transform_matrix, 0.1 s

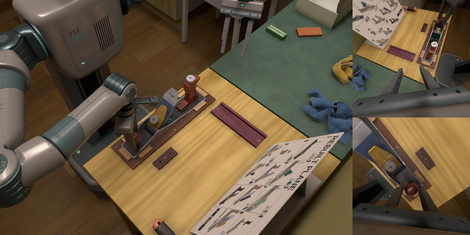R 421 -102 61, 0 0 -100, 67 -74 0, 51. L 470 323 192, 25 -44 -86, -87 -50 0, 58. Base. Camera 906 -346 959, -41 37 -83, 70 71 -3
right matrix: 0.740 0.672 0.003 0.421 0.672 -0.740 -0.001 -0.102 0.001 0.003 -1.000 0.061; gripper: 0.051
left matrix: 0.430 -0.868 0.249 0.470 -0.750 -0.497 -0.437 0.323 0.503 0.002 -0.864 0.192; gripper: 0.058
base: 0.000 0.000 0.000

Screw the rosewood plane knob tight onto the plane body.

right matrix: 0.246 0.969 0.002 0.421 0.969 -0.246 -0.001 -0.101 0.000 0.002 -1.000 0.061
left matrix: 0.430 -0.868 0.249 0.470 -0.750 -0.497 -0.437 0.323 0.503 0.001 -0.864 0.193
